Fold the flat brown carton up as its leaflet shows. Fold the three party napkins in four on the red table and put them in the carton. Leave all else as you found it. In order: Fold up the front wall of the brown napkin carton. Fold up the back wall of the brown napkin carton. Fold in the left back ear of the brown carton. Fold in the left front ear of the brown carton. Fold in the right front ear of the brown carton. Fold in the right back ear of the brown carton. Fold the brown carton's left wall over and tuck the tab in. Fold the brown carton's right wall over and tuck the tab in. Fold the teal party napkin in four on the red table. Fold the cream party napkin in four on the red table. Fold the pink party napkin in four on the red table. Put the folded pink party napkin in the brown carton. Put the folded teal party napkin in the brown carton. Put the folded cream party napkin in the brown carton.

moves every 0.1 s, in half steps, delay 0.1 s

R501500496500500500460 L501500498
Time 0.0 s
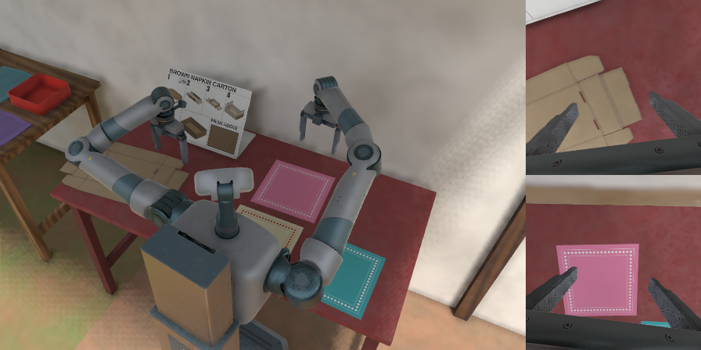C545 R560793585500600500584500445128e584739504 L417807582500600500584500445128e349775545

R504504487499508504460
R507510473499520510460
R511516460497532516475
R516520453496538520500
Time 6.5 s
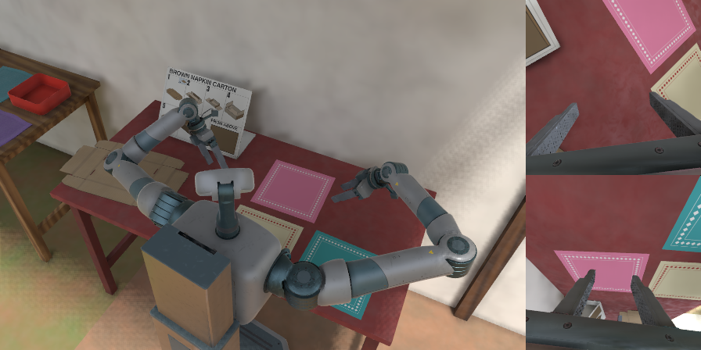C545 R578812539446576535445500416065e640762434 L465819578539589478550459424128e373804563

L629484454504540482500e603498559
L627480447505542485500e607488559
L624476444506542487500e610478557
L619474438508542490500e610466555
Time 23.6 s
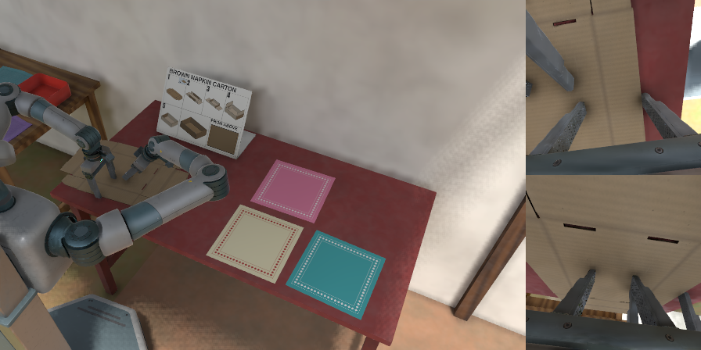C545 R368837588439576522467500406065e465772512 L349839567502600503467503406101e270753595

L501496504
L501494504
L501492504
L501490504
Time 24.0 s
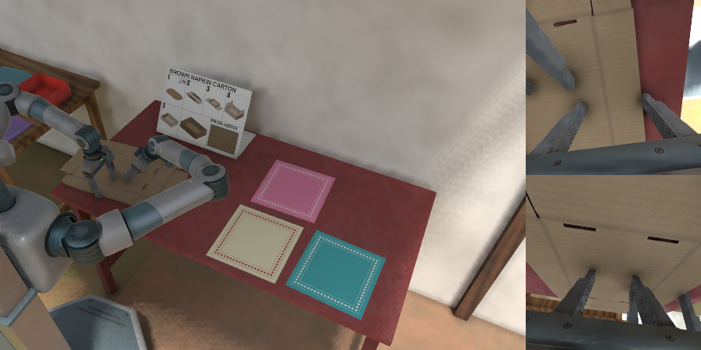C545 R368837588439576522467500406065e465772512 L349838567502600503467503406101e270752595

L501488504
L500486506
L500484506
L498484506
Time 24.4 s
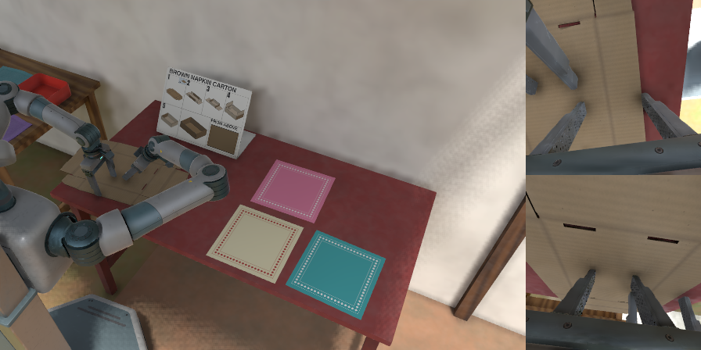C545 R368837588439576522467500406064e465772512 L349836568502600503467504406100e270751595

L500484506
L500484506
L500484506
L500486506
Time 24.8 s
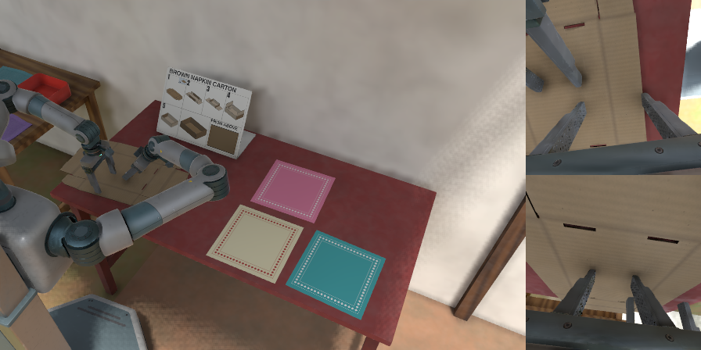C545 R368837588439576522467500406064e465772512 L349833569502600503468504406100e269749594

L501490504
hold
hold
hold
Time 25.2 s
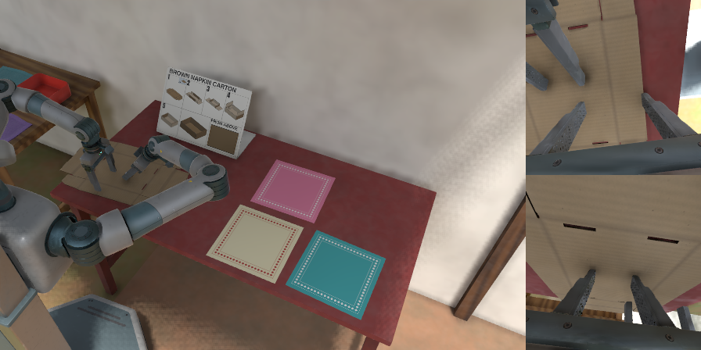C545 R368837588439576522467500406064e465772512 L350831570502600504468504405100e269749594

hold
hold
L499504502
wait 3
L469498511506500500504
L441494518511500497508
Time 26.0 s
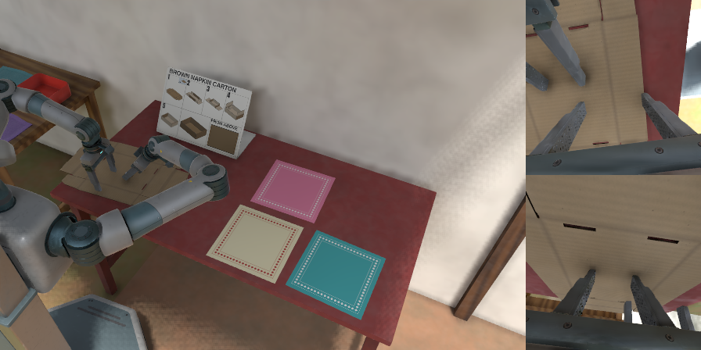C545 R368837588439576522467500406064e465772512 L350831570502600504468504406101e268749594

L415490527515500494500
L408488529516500495504e404478489
L406488528516500495500e399478486
L409488527516500495504
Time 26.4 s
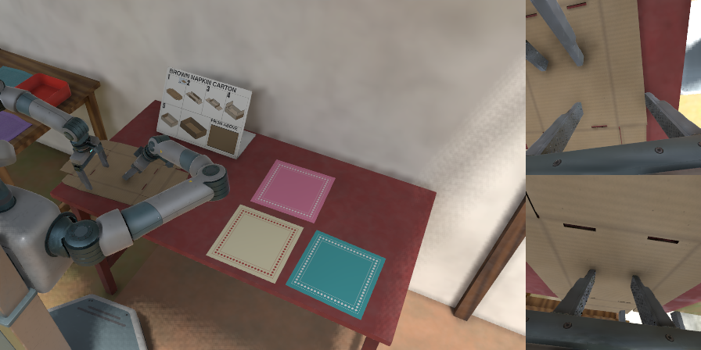C545 R368837588439576522467500406064e465772512 L337829574505599512468513406112e253746593

L407488526516500495500
R496522499 L406488528516500495504
L406488528516500497500
L408488529516500497504
